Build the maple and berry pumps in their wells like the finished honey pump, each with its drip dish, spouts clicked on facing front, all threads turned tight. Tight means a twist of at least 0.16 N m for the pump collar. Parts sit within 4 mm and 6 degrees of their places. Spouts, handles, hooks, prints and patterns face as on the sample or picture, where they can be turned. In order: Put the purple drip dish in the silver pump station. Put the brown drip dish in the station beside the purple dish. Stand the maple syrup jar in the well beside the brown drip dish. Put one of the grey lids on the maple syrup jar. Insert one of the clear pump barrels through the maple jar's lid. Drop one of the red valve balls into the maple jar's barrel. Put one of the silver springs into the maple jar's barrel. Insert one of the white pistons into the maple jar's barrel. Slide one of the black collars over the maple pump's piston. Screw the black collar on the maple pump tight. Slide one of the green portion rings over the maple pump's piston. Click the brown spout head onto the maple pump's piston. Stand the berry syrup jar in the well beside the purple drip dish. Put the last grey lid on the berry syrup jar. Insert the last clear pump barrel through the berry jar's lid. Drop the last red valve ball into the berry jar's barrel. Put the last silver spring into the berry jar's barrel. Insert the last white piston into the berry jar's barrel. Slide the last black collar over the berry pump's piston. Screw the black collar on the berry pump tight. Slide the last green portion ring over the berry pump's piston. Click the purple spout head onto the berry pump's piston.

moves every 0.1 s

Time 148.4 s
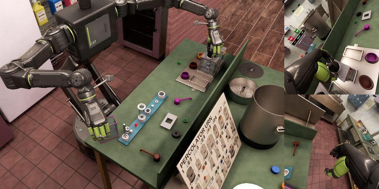C547 R459702392500600500546500411050t515514624i521579625m504580625r488580622l473582609e373664431 L602727548501600500463501593046t515484625i524423626m506423625r490459563l479461558e539677621

L499498499499462500500r500500502
L499498500500463500500l500500501
L499498501500462500500r500501501
L499499501500460500500r500501501
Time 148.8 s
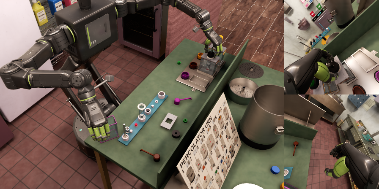C547 R459702391500600500546500411050t515514624i521579625m504580625r488580622l473582609e373664431 L602726548501600500424501564046t515484625i524423626m506423625r490459565l478461559e537675624

L499499500500458500500
L499499500500455500500
L500498501500452500500
L500498501500451500500
